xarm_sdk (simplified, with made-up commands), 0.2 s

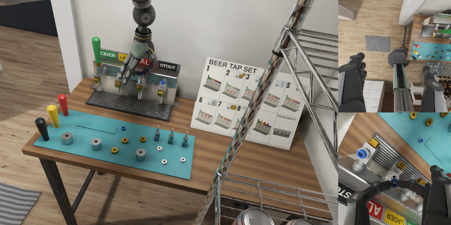R 647 -365 177, -1 0 -100, -71 71 0, 12, tips 0 -16 129, 23 84 143, 0 14 130, -23 79 145. L 536 144 543, 0 0 -100, 0 -100 0, 126, tips 0 76 145, 23 -74 147, 0 -74 147, -23 -74 147. Base. Camera -111 -552 671, 75 5 -66, 17 -98 12
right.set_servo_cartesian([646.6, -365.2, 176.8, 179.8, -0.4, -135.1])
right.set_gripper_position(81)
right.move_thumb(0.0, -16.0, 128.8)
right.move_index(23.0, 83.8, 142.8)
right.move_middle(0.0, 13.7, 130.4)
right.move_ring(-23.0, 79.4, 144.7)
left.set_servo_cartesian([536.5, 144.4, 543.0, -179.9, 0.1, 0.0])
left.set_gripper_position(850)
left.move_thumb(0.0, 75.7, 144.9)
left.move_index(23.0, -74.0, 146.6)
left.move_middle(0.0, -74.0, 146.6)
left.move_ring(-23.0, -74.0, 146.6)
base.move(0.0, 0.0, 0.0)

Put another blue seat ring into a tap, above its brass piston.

right.set_servo_cartesian([645.9, -365.9, 176.7, 179.8, -0.4, -135.1])
right.set_gripper_position(0)
right.move_thumb(0.0, -12.3, 127.2)
right.move_index(23.0, 83.5, 143.0)
right.move_middle(0.0, 7.9, 127.7)
right.move_ring(-23.0, 79.3, 144.8)
left.set_servo_cartesian([536.4, 144.4, 543.1, -179.9, 0.2, 0.0])
base.move(0.1, 0.0, 0.0)
